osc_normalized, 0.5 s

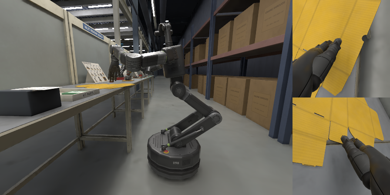R 585 -293 863, -9 -7 -99, 67 74 -11, 28, tips 55 104 74, 27 144 96, 4 151 105, -18 145 97, -39 121 88. L 473 201 896, -25 31 -92, -56 73 40, 29, tips 55 -104 74, 27 -144 96, 4 -153 102, -18 -145 97, -39 -121 88. Base. Camera 137 1257 938, 10 -98 -18, -99 -10 -2

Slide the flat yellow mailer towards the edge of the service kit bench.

[-0.248, 0.095, 0.129, -0.225, 0.192, -0.129, 0.41, 0.000, 0.000, 0.000, 0.000, 0.000, 0.000, 0.000, 0.000, 0.000, 0.000, 0.000, 0.000, 0.000, 0.000, 0.000, 0.659, 0.254, 0.015, 0.024, 0.016, 0.183, 0.39, 0.000, 0.000, 0.000, 0.000, 0.000, 0.000, 0.000, 0.000, 0.000, 0.000, 0.000, 0.000, 0.005, 0.011, 0.014, 0.000, 0.000, 0.000]
